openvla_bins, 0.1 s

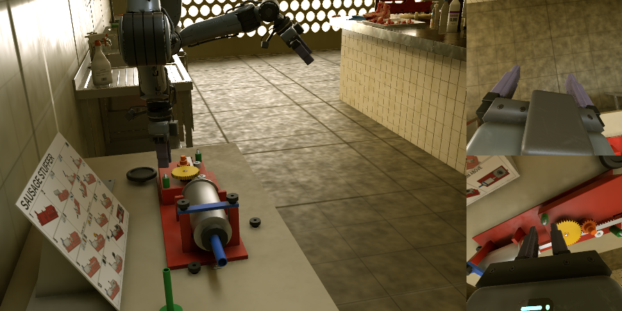R -192 15 1337, 5 93 35, 5 -35 93, 28. L 261 -348 1661, 67 68 29, -8 46 -88, 94. Base. Camera 643, -4 -93 -37

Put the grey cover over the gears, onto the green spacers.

128 128 128 128 128 128 75 128 128 128 128 128 128 255 128 128 134
